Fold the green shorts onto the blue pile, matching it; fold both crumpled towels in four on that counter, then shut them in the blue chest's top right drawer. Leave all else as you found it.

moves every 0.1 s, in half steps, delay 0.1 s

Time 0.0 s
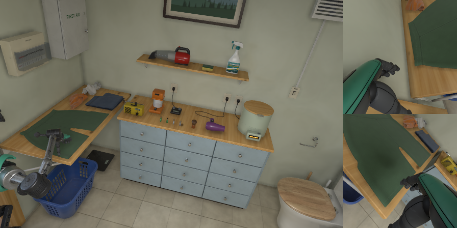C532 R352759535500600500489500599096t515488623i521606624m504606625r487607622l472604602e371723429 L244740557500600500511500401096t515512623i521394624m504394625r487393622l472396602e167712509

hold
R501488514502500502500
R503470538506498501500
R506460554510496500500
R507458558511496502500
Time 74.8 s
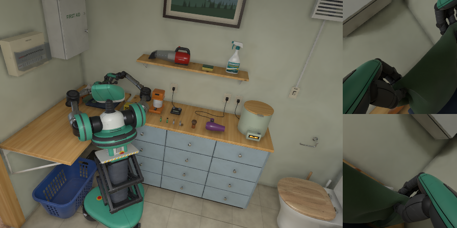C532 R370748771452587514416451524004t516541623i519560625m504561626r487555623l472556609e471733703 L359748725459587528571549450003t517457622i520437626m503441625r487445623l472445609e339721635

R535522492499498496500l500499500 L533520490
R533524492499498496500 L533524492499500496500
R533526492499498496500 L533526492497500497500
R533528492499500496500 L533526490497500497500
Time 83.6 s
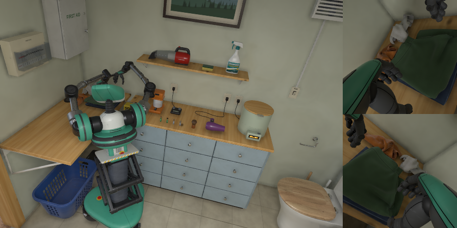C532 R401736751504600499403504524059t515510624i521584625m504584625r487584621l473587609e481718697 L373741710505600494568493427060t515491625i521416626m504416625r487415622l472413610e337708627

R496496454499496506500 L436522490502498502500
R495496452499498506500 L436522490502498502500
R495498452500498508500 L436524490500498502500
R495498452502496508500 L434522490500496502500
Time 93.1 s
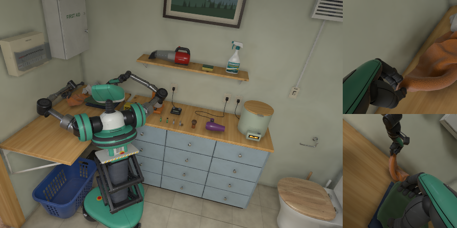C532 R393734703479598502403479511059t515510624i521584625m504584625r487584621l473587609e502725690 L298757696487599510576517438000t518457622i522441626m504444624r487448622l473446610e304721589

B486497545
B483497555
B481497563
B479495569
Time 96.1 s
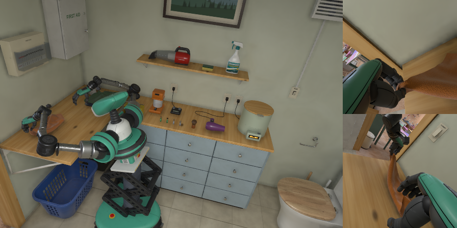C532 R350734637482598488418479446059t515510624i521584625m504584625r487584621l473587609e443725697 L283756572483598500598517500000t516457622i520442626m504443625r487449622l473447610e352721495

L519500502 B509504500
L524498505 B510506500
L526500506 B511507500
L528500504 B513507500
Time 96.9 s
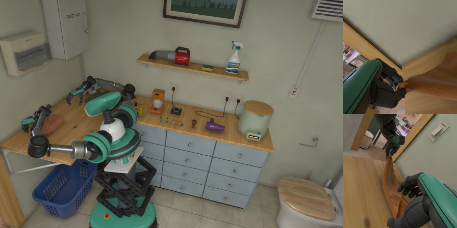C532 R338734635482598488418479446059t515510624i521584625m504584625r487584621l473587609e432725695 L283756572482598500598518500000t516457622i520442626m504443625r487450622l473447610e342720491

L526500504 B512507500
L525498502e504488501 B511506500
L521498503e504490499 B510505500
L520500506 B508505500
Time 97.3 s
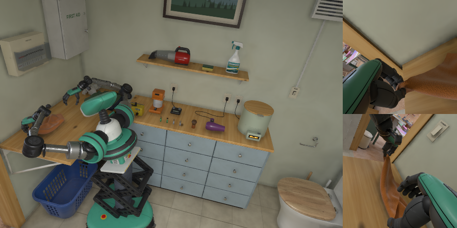C532 R333734634483598489418479446059t515510624i521584625m504584625r487584621l473587609e426725694 L282756572483598500598517500000t516457622i520442626m504443625r487450622l473447610e337719489

L515500503 B506504500
L510498500 B504502500
hold
hold
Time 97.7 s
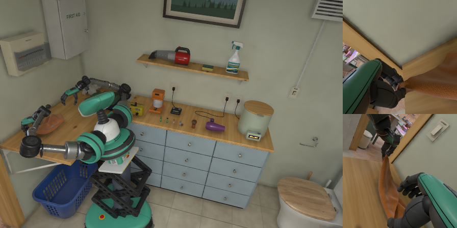C532 R331734633483598489418479446059t515510624i521584625m504584625r487584621l473587609e424725694 L282757572483599500599517500000t516457622i520442626m504443625r487450622l473447610e335719489

hold
hold
hold
R475510498502506498500 L500502492
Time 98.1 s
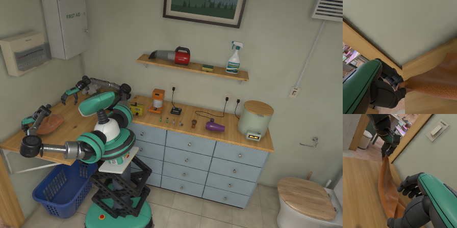C532 R330734633483598489418479447059t515510624i521584625m504584625r487584621l473587609e424725694 L282756572483599500599517500000t516457622i520442626m504443625r487450622l473447610e335719489

R450520497503512495500l500499500 L500504484
R439524493503514493500 L499506480500502500500
R439524492503516493500t500501500i500499500r500499500 L499506480
R441526491503516495500m500499500 L501504479
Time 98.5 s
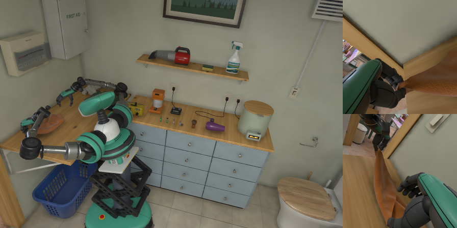C532 R317740632487599492412485456059t515510624i521583625m504584625r487584621l473586609e414722691 L282758568483599500599517499000t516457622i520442626m504443625r487450622l473447610e336720485

R442526489503514497500l500499500e454480480 L501502479500502500500
R442526487503514495500e456478477 L502504481
R441526485503516495500 L499504480
R441528483503516495500t500501500i500499500m500499500 L499506480
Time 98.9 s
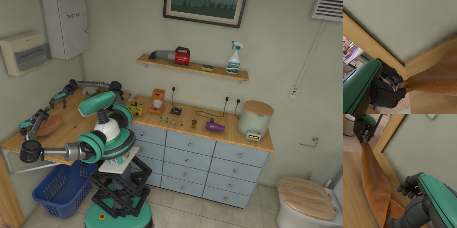C532 R304746629491599496407490466058t515510624i521583625m504583625r487583621l473585609e403717686 L282759563483598500598517498000t516457622i520442626m504443625r487450622l473447610e338722481

R441528483503514495500 L502506481500502500500
R443528482502512498500 L502504481
R444530480502510498500 L499504480
R443532476502510498500 L500504482500502500500
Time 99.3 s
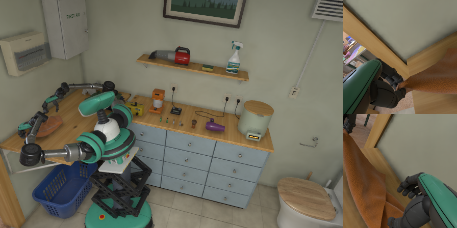C532 R292752625494600498404494474056t515511624i521582625m504582625r487583621l473585609e391716679 L282760559483598500598517497000t516457622i520442626m504444625r487450622l473447610e340724477

R440532473501510496500e444496453 L502504481
R440532471501510496500 L501504479
R441532468502510498500 L499506480
R443534466502510498500 L499506480500502500500
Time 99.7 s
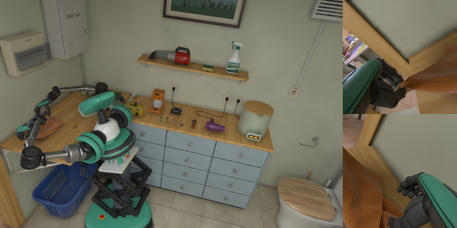C532 R279760619497600499402497481056t515511624i521582625m504582625r487583621l473585609e379717668 L282761555483598501598517496000t516457622i520442626m504444625r487450622l473447610e342726473

R441534464502508498500 L500504482
R440536462502508498500 L502504481
R446534463502510498500 L502504481
R468520475 L501502487
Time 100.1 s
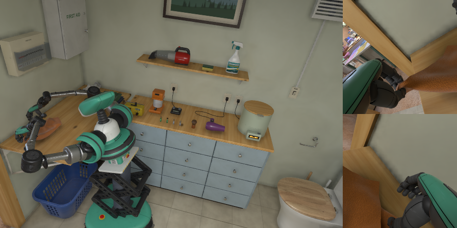C532 R268767612500600500401500487056t515511624i521582625m504582625r487583621l473585609e368722654 L282762551483598501598517496000t516457622i520442626m504444625r487450622l473447610e345728469

L501500496500502500500
R500498502
hold
hold
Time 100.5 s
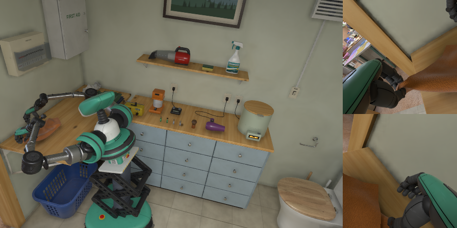C532 R267767611500600500401500487056t515511624i521582625m504582625r487583621l473585609e367722652 L283763551483598501598517495000t516457622i520442626m504444625r487450622l473447610e345728469

hold
L500498500
hold
hold
R499500496r500499500
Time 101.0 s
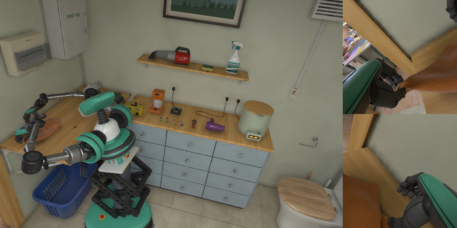C532 R266767611500600500401500487056t515511624i521582625m504582625r487583621l473585609e367722652 L282762551483598501598517495000t516457622i520442626m504444625r487450622l473447610e345728469

R490508482500506500500t500501500l500499500
R480518468500510500500t500501500r500498500e482502459
R475522463500512500500t500505500i500497500m500498500
R475518465500512500500t500502500i500498500l500499500
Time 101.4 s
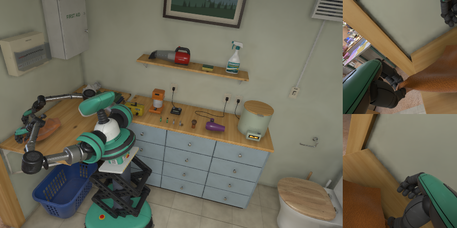C532 R263771605500600500400500494054t515513625i521581625m504582625r487582621l473584609e364723645 L282763551483598501598517495000t516457622i520442626m504444625r487450622l473447610e345728469

R480518468500512500500t500504500i500497500
R483520471500512500500t500501500i500499500r500499500
R484520475500512500500t500499500
R487520478500512502500t500499500m500499500r500499500l500499500
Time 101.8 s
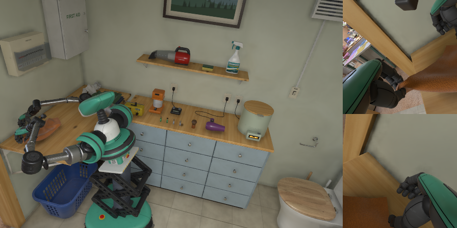C532 R259775599501600500400501503050t515515625i521579625m504580625r487581621l473583609e360727634 L283762551483598501598517495000t516457622i520442626m504444625r487450622l473447610e345728469

R490520484500512502500e493522477
R493518489500510502500e494522485
R497518495500506500500e496518491
R500518498e497516497 Le504494501
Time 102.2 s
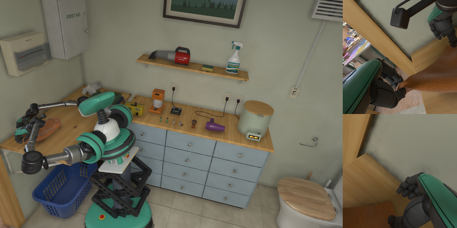C532 R257779596500600500400500510050t515514625i521579625m504580625r487581621l473582609e359731630 L282762551483598501598517495000t516457622i520442626m504444625r487450622l473447610e345728469

R500520498e498516500
R498516500e498514500
R500518498e498516502
R500516500e498514502
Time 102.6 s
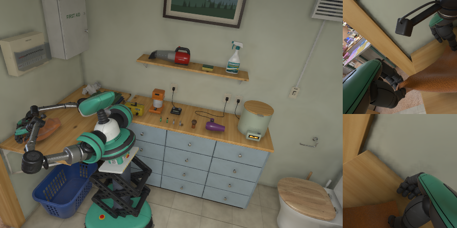C532 R257784596500600500400500510050t515514625i521579625m504580625r487580621l473582609e358734630 L282763551483598501598517495000t516457622i520442626m504444625r487450622l473447610e345728469

R500516500e498514502
R500514500e500512502
Re500510502
hold
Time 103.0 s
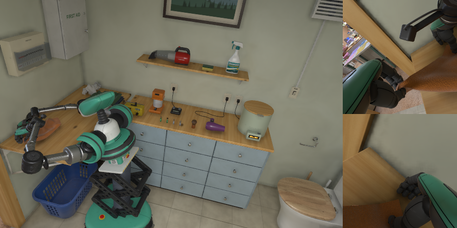C532 R257786596500600500400500510050t515514624i521579625m504580625r487580621l473582609e358737631 L283762551483598501598517495000t516457622i520442626m504444625r487450622l473447610e345727469

R500506500
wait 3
Rt500502500i500498500m500497500r500497500l500499500
Rt500505500m500499500r500493500l500494500
Rt500502500i500498500m500498500r500498500l500499500
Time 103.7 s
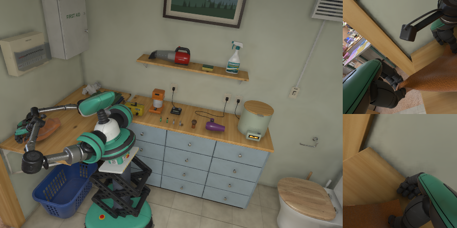C532 R257786596500600500400500510048t515515624i521578625m504578625r487579621l473581609e358737630 L283762551483598501598517495000t516457622i520442626m504444625r487450622l473447610e345727469

Rt500506500i500497500m500498500r500496500l500496500
Rt501512498i500494499m500496499r500496500l500496500
Rt500501500i500499500m500499500r500498500l500498500
Rt501506499i500497500m500498500r500496500l500495500
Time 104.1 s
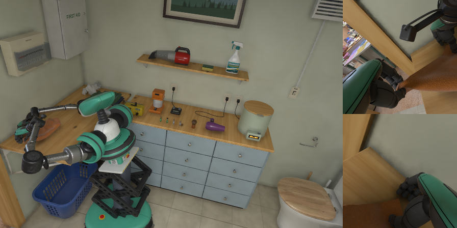C532 R257786596500600500400500510038t515521624i521573625m504575625r487573622l473576610e358737631 L283762551483598501598517495000t516457622i520442626m504444625r487450622l473447610e345727469

Rt500498501i500501501r500502500l500501500
Rt500500501i500498500m500498500r501500500l500500499
Rt500502500r500497500l500497500
Rt500509499i500494499m500498500r500495500l500495500
Rt500502500i500499500m500499500r500498500l500498500
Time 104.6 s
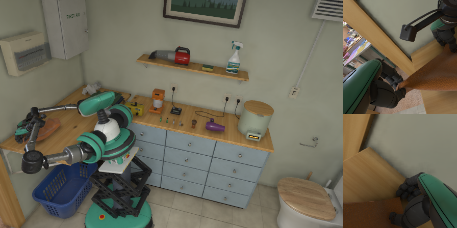C532 R257786596500600500400500510035t515522624i521571625m504573625r487570622l473572609e358737631 L283762551483598501598517495000t516457622i520442626m504444625r487450622l473447610e345727469

Rt500507499i500497500m500498500r500497500l500498500
Rt500499500i500501500m500500501r500501500l500501500
Rt500507499i500497500m500498500r500497500l500497500
Rt501514497i500493499m500496499
Rt502519495i500490498m500495498
